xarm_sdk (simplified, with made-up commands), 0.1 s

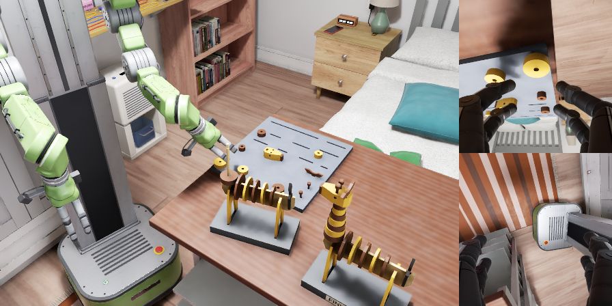R 387 -194 93, -23 0 -97, -97 1 23, 126, tips 18 -74 147, 18 74 147, -18 74 147, -18 -74 147. L 423 293 75, 0 57 -82, -100 0 0, 53, tips 18 35 146, 18 -35 146, -18 -34 146, -18 34 146. Base. Camera 1234 -314 855, -62 48 -62, 63 77 -3
right.set_servo_cartesian([387.1, -194.4, 92.8, 166.9, 0.1, -90.4])
right.set_gripper_position(850)
right.move_thumb(18.4, -73.9, 146.6)
right.move_index(18.4, 73.7, 146.7)
right.move_middle(-18.4, 73.7, 146.7)
right.move_ring(-18.4, -73.7, 146.6)
left.set_servo_cartesian([422.7, 292.7, 74.8, -180.0, 34.7, -90.2])
left.set_gripper_position(360)
left.move_thumb(18.3, 34.7, 146.3)
left.move_index(18.4, -34.8, 146.4)
left.move_middle(-18.4, -34.4, 146.4)
left.move_ring(-18.4, 34.5, 146.4)
base.move(0.0, 0.0, 0.0)

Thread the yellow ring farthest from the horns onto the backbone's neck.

right.set_servo_cartesian([387.3, -194.3, 92.7, 166.8, 0.0, -90.4])
right.move_thumb(18.4, -73.8, 146.7)
right.move_index(18.4, 73.6, 146.7)
right.move_middle(-18.4, 73.6, 146.7)
right.move_ring(-18.4, -73.2, 147.2)
left.set_servo_cartesian([422.5, 292.5, 71.5, -180.0, 34.7, -90.2])
left.set_gripper_position(363)
left.move_thumb(18.3, 34.1, 146.5)
left.move_index(18.4, -35.1, 146.4)
left.move_middle(-18.4, -35.3, 146.3)
left.move_ring(-18.4, 34.4, 146.4)
